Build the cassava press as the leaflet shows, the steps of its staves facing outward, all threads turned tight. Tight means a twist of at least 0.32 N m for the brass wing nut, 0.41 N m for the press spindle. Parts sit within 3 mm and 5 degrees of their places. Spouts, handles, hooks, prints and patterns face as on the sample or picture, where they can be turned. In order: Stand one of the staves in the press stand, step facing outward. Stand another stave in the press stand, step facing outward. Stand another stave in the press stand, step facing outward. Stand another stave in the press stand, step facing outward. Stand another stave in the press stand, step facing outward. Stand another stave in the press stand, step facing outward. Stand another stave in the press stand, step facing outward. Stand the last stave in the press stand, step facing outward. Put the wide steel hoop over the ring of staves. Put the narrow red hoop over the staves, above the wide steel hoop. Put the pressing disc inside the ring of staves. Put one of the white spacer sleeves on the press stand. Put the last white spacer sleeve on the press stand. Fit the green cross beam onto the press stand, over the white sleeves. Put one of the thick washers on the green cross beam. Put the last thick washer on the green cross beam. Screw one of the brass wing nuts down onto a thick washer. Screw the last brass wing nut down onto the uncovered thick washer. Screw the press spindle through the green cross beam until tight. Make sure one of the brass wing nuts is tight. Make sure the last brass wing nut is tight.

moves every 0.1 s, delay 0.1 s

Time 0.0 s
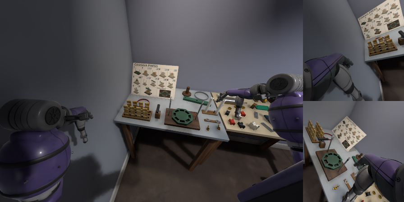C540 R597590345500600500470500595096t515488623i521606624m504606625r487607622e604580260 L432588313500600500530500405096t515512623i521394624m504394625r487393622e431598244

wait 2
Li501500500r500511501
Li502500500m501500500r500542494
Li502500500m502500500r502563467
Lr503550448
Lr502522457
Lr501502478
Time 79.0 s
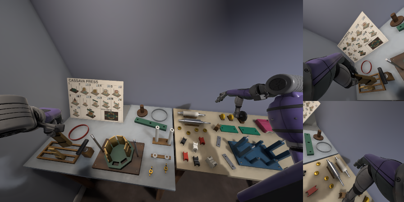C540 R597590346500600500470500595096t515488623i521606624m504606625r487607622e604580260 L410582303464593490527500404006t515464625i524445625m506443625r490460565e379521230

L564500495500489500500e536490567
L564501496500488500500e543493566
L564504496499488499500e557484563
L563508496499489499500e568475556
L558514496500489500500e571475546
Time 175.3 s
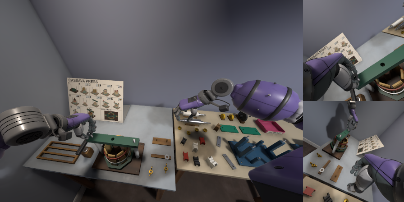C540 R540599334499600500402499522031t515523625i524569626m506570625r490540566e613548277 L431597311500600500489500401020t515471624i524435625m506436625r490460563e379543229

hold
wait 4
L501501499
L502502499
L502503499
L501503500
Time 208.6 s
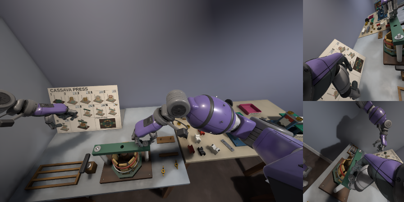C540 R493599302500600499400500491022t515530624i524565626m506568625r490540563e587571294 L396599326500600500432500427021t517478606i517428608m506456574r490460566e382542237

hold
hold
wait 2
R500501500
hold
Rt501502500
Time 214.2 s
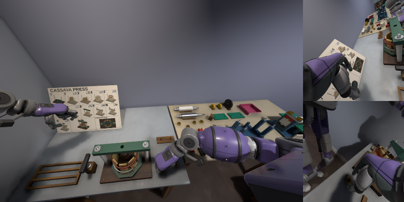C540 R514642290500600500407500463017t515524624i515568626m506544574r490540566e601572278 L396599326500600500432500427021t517478606i517428608m506456574r490460566e382542238

R500510500i500494500
Rt499505500i500494500
Rt499504500i500494500
R500500500t500504500i501494500
Rt501502499i501496499
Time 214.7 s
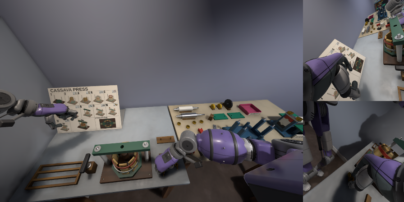C540 R514646290500600500407500463006t515531625i515561626m506544574r490540566e600574277 L396599326500600500432500427021t517478606i517428608m506456574r490460566e382542238

Rt501504499i501495498m500500498r500500498
Rt501505498m500500497r500500497
R500499500t500507498i500494498m500500497r500500497
R500492500t500507499m500500497r500500497
R497484499500501500500
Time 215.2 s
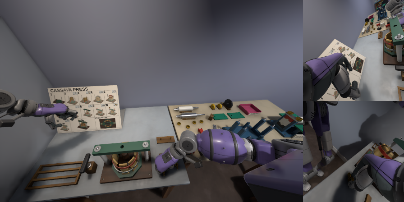C540 R514645289500600500407500463005t515531624i516559626m506544571r490540563e601573277 L396599326500600500432500427021t517478606i517428608m506456574r490460566e382542238

R485475493500503500500
R472467485500506500500
R460464479500511500500
R451465476500516500500
R447465477500519500500
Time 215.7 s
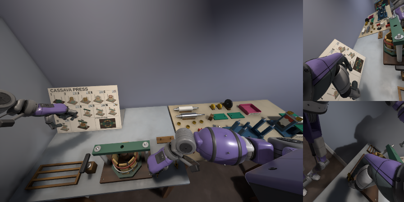C540 R500630283500600501403500475005t515531625i516559626m506544570r490540561e594579280 L396599326500600500432500427021t517478606i517428608m506456574r490460566e382542238

R445464481500520501500
R445463492500519501500
R445463502499519500500
R445462515500520500500
R449464524500519500500
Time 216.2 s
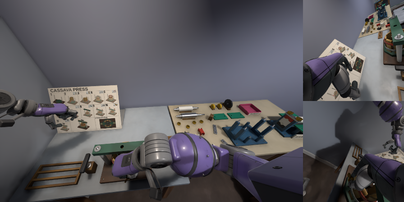C540 R471610278500600500401500511005t515531625i516559626m506544570r490540561e558594285 L396599326500600500432500427021t517478606i517428608m506456574r490460566e382542238

R452465531500518500500e437487522
R456467534500517500500e449470533
R462473532501513501500e464465533
R470483526501508501500t502506498m500500499r500501499e474474520
R481496516
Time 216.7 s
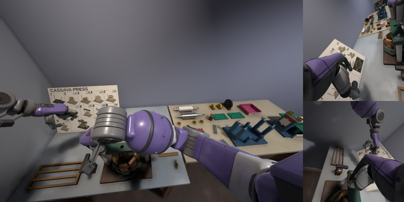C540 R449594293501600500407500538005t515532625i516559626m506544570r490540561e535583297 L396599326500600500432500427021t517478606i517428608m506456574r490460566e382542237

R490505509
R497507504500500500500
R500503501
hold
hold
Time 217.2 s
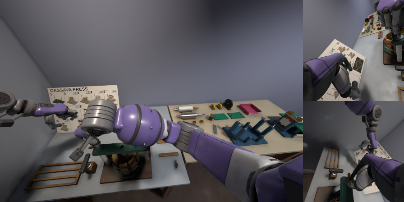C540 R443594297500600500409500541005t516531625i516559626m506544569r490541560e531581298 L396599326500600500432500427021t517478606i517428608m506456574r490460566e382542237

hold
hold
hold
R499502500
R499503501
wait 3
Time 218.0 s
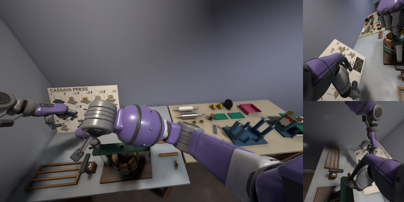C540 R443595298500600500409500541005t516531625i516559626m506544569r490541560e531581298 L396599326500600500432500427021t517478606i517428608m506456574r490460566e382542237

hold
hold
R500500500499500499500t500506499i501495499m500500499
R499500500498500498500
R499500501497500497500
R499500501497500497500
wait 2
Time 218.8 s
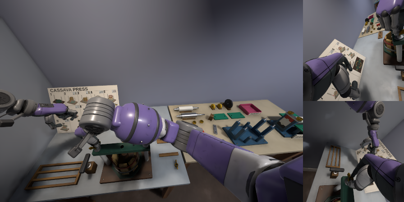C540 R443595298504600496409505541005t515532625i516559626m506544568r490541560e529580299 L396599326500600500432500427021t517478606i517428608m506456574r490460566e382542237

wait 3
R500501500
R501501500
R501503500
R500505500
R500505500
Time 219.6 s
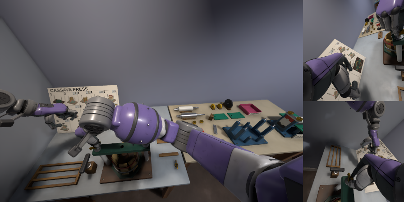C540 R443596298504600496409506540005t515532625i516559626m506544568r490541560e530580298 L396599326500600500432500427021t517478606i517428608m506456574r490460566e382542237

R500504501
hold
hold
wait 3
R500502500t500511497i501491497
R500503500500501500500t501514496i502487496m500500498r500501498
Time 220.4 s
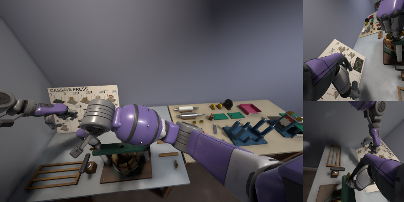C540 R443597298504600496409506540005t516532625i516559626m506544568r490541560e530581298 L396599326500600500432500427021t517478606i517428608m506456574r490460566e382542237

R500503500500506500500m500500497
R501503500500513500500r500501497
R501503500500524499500m500500497e493498500
R501502500500534499500e490486508
R501502501500538500500e486477513
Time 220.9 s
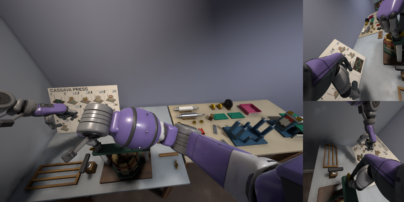C540 R443598298504600495422506563004t514532625i516559626m507544564r490543557e527579299 L396599326500600500432500427021t517478606i517428608m506456574r490460566e382542238

R502502501500537500500t503510497i501491497m500501499e483475513
R502502501500530500500t501504499i500497499m500501500e484479510
R502502501500519499500t500499500i500501500m500500501e489484506
R505498501500507499500i500502500e499488507
R510495500500498500500t501499500i500502500e510488510
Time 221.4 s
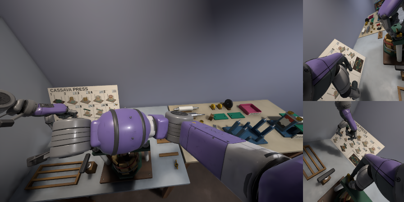C540 R444598298501600494461505592006t513531625i516559626m507545564r490542557e521570303 L396599326500600500432500427021t517478606i517428608m506456574r490460566e382542238

R517496495500490500500t500498500i499502500e520488513
R519498489501486500500t500495500i499507500m500499501r500499502e523486514
R515500482501485500500t501490500i499511500m500499505r500499505e518487512
R509501478500485500500t501489500i499511499r500498506e510491507
R499501479500485500500t501493500i500507498m500500506r500499505
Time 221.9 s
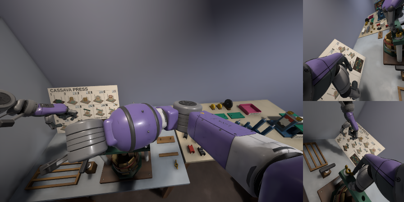C540 R451596294501600496446504584017t514526625i515571627m507544566r490542559e529564309 L396599326500600500432500427021t517478606i517428608m506456574r490460566e382542237

R491500483500485500500m500500505r500499504
R483500492500485500500i502499499m500500504r500500503
R480500503500485500500i501499500
R483500512500484501500i502499500
R490501521500484501500
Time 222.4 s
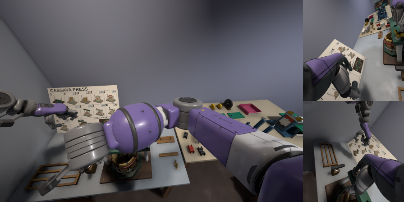C540 R446597289503600497424504565025t515519625i515573624m507543573r490540566e530561310 L396599326500600500432500427021t517478606i517428608m506456574r490460566e382542238

R501501525500485501500i500503501m500500501
R510500526500485500500e528498505
R518500519501486500500e531499504
R522501511501486501500i499503501
R522501500500486501500
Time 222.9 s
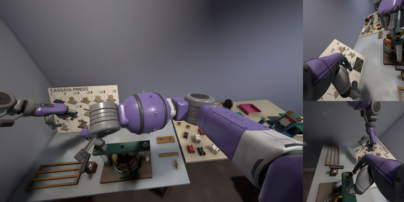C540 R449597299502600499409503540027t515519625i516577625m507543574r490540566e544559313 L396599326500600500432500427021t517478606i517428608m506456574r490460566e382542238

R518500492500486500500i499497500
R510501486500485500500i499494500
R501501483500485500500i500491500
R491501484500485500500i502491500
R482501489500484500500i502494499
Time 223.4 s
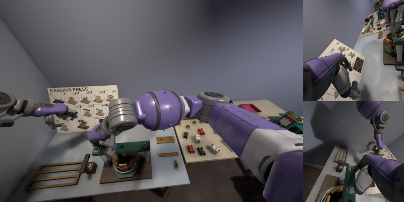C540 R454597293501600500401501515026t515519625i514575626m507543574r490540566e548559313 L396599326500600500432500427021t517478606i517428608m506456574r490460566e381542237

R479501501500484500500
R481501511500485500500i501502500
R487501520500485501500i500505500
R493501524500486501500i499506501
R500500522500489501500i499507501
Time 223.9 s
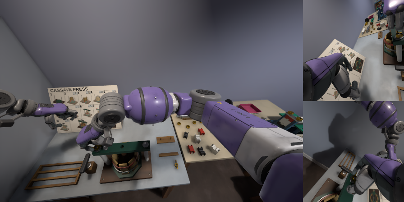C540 R446597296501600500401501489023t515519625i516569625m507543574r490540566e542556314 L396599326500600500432500427021t517478606i517428608m506456574r490460566e382542238

R504500517500492501500e504494502
R504500510i499503500
R502500505
Ri499499500
Ri499497500
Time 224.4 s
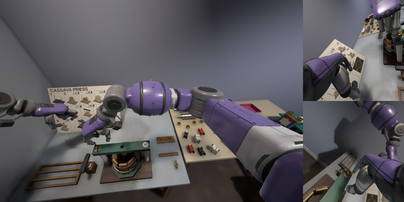C540 R446597302499600500403499476027t515519625i515578626m507543574r490540566e543554315 L396599326500600500432500427021t517478606i517428608m506456574r490460566e382542237

Ri499496499
Ri499496499
Ri500496499
Ri500496500
Ri500496500
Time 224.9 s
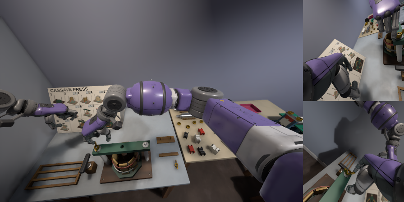C540 R446597303500600500403500476026t515519625i514576625m507543574r490540566e543554315 L396599326500600500432500427021t517478606i517428608m506456574r490460566e382542238

R501500501500499500500i500496500
R505500504500496500500
R510500506500493500500i500496500
R517500504500488500500
R520500498500484500500i501495499
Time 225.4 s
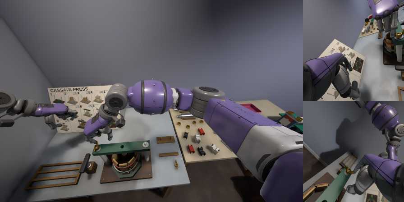C540 R449597304500600500405500469026t515519625i514576626m507543574r490540566e546554315 L396599326500600500432500427021t517478606i517428608m506456574r490460566e382542238

R515500490500483500500i501494499
R507500483500483499500i501493499
R495500481500483499500
R483501484500482500500i501499500
R476501495500482500500
